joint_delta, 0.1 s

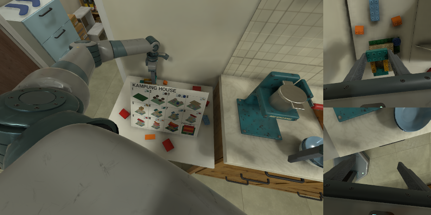R joints 122 65 -136 131 89 -69 61, 443 -359 311, 0 0 -100, 0 -100 0, 128. L joints 57 51 -73 74 73 -77 -38, 637 459 107, -1 -1 -100, -87 -50 1, 63. Torso joints 830. Base. Head 34 58. Camera 113 39 800, 43 30 -85, 56 -83 0

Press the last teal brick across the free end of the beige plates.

L494497499497493509501490 B500500500
